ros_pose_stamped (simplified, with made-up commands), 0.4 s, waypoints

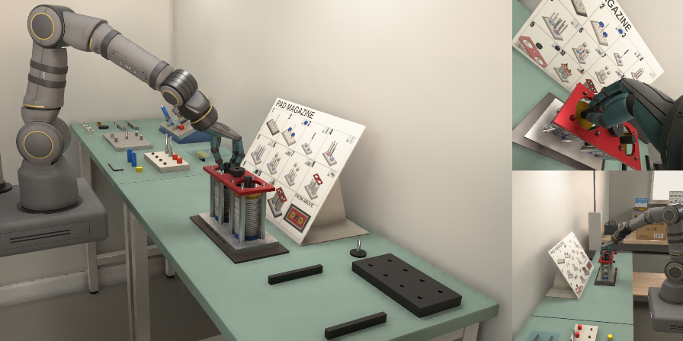R 429 -221 1004, 4 -1 -100, 99 -14 4, 9, tips 12 28 104, 20 50 105, 5 50 106. Base. Camera -56 -1267 1340, 45 84 -29, 88 -47 3
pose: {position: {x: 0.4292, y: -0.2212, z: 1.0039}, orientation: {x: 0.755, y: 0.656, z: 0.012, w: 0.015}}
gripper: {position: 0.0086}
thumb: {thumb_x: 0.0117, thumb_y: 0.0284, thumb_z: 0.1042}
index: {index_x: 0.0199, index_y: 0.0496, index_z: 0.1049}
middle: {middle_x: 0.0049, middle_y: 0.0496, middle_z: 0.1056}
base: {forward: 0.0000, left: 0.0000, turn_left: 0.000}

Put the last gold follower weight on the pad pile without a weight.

pose: {position: {x: 0.4294, y: -0.2213, z: 1.0134}, orientation: {x: 0.755, y: 0.656, z: 0.007, w: 0.012}}
gripper: {position: 0.0130}
thumb: {thumb_x: 0.0117, thumb_y: 0.0254, thumb_z: 0.1043}
index: {index_x: 0.0201, index_y: 0.0522, index_z: 0.1047}
middle: {middle_x: 0.0050, middle_y: 0.0516, middle_z: 0.1056}
base: {forward: 0.0001, left: 0.0005, turn_left: 0.000}
